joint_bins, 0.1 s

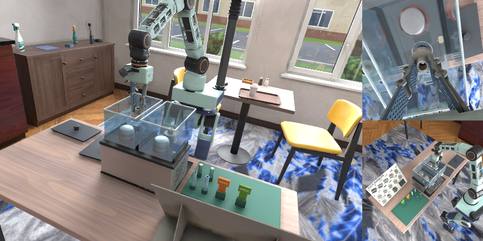R joints 20 25 14 97 -7 59 -4, 519 -84 279, -1 0 -100, 0 -100 0, 24. Torso joints 348. Base. Camera 1327 389 691, -85 -29 -44, -37 92 11

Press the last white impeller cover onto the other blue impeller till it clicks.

128 129 128 129 128 127 128 1 128 128 128 128
